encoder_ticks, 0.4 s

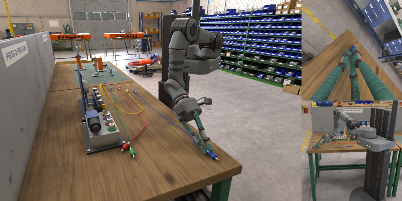R joints 44 49 69 106 95 62 -102, 369 -558 20, 72 -39 -57, 50 -27 82, 12. Torso joints 752. Base. Camera 553 -1135 432, -57 74 -36, 80 61 -1
2550,2605,2836,3256,3131,2759,892,12,752,0,0,2048

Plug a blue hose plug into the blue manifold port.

2551,2602,2792,3278,3124,2727,914,6,752,0,0,2048
